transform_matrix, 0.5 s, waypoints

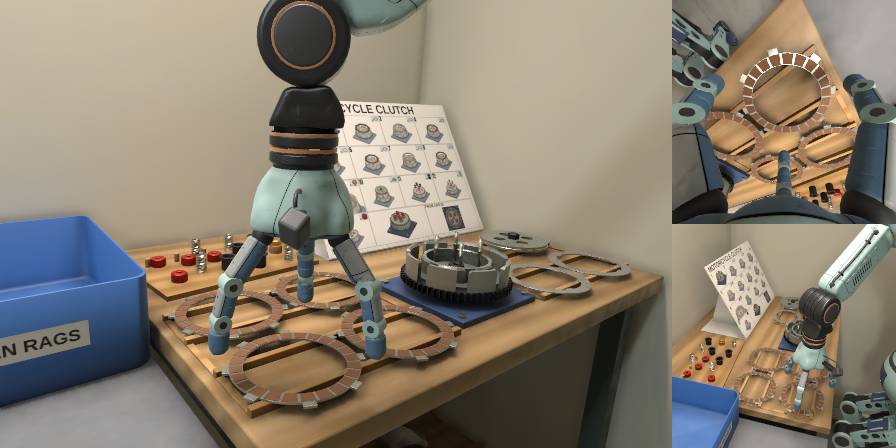R 272 405 56, 0 0 -100, 85 52 0, 140, tips 0 -78 146, 67 39 147, -67 39 147. Base. Camera -110 584 258, 85 -47 -24, -48 -88 4
matrix: -0.523 0.852 -0.003 0.272 0.852 0.523 -0.002 0.405 -0.001 -0.003 -1.000 0.056; gripper: 0.140; thumb: 0.000 -0.078 0.146; index: 0.067 0.039 0.147; middle: -0.067 0.039 0.147
base: 0.000 0.000 0.000

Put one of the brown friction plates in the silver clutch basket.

matrix: -0.532 0.847 -0.002 0.272 0.847 0.532 0.000 0.405 0.001 -0.002 -1.000 0.018; index: 0.068 0.039 0.147; middle: -0.068 0.039 0.147
